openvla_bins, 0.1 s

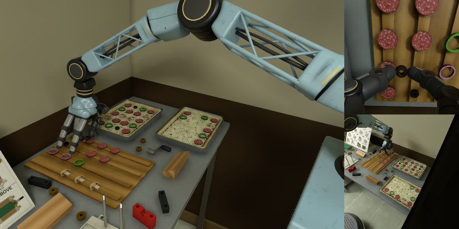R -338 82 1002, -10 89 45, -42 38 -82, 17, tips 0 -22 176, 30 112 167, 0 19 177, -30 112 167. Camera 1515, 8 -88 -46

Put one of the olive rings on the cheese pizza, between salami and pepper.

144 121 137 127 133 132 4 128 128 128 128 128 128 128 128 128 128 128 128
